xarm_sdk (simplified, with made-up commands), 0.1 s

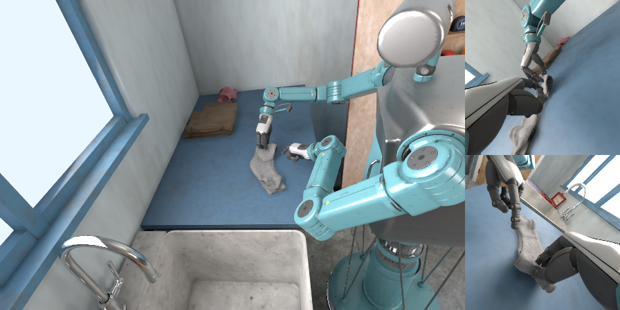R 531 -231 903, 3 14 -99, 21 97 15, 5, tips 15 33 125, 22 52 126, 4 54 125. L 394 -142 892, 31 -14 -94, -85 39 -34, 0, tips 33 -78 95, 29 -110 121, 5 -40 64. Base. Camera 248 707 1634, 34 -72 -61, -94 -30 -17
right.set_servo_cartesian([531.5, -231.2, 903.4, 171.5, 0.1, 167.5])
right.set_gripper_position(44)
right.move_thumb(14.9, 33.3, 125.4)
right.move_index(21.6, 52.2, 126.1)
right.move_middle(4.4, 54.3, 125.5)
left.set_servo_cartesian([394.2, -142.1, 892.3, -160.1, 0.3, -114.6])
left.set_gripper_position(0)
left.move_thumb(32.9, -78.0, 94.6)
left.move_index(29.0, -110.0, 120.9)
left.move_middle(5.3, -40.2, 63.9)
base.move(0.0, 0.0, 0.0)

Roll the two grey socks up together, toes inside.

right.set_servo_cartesian([530.4, -238.2, 912.2, 178.5, -0.1, 167.5])
right.set_gripper_position(0)
right.move_thumb(20.8, 77.2, 102.3)
right.move_index(18.1, 23.9, 110.0)
right.move_middle(5.0, 39.4, 117.3)
left.move_thumb(33.2, -78.6, 94.8)
left.move_index(28.9, -110.5, 121.6)
left.move_middle(5.3, -39.5, 64.6)
base.move(0.1, 0.0, 0.0)
